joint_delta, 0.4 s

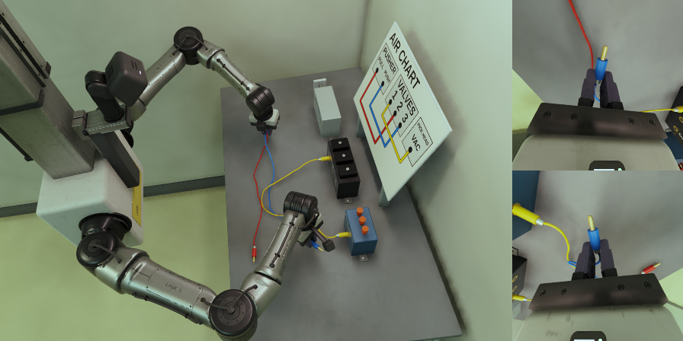R joints 88 40 -91 95 81 -90 108, 574 -223 78, 9 -11 -99, -79 -61 0, 12. L joints 103 43 -113 103 89 -78 120, 537 241 74, 7 12 -99, 88 -48 0, 12. Torso joints 278. Base. Camera 463 -695 1141, 0 58 -81, 98 -17 -12

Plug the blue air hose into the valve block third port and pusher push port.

R499426510471495505409488 L486480520430501513270488 B500500500
